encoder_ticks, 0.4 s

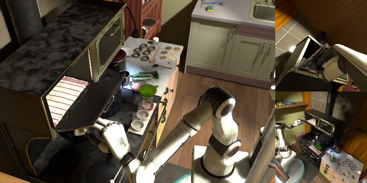R joints -40 15 116 -155 116 109, 654 167 1152, 88 -43 -22, 8 -32 94, 18, tips 21 46 177, 34 87 178, 9 83 177, -14 57 94, -30 56 84. Torso joints 396. Base. Camera 323 899 2056, 12 -74 -66, -99 -17 0
1590,2217,3370,282,3370,3292,18,21,46,177,34,87,178,9,83,177,-14,57,94,-30,56,84,396,0,0,2048

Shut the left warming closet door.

1608,2153,3318,329,3266,3247,23,22,46,177,34,87,178,10,93,179,-14,57,94,-30,56,84,396,0,0,2048
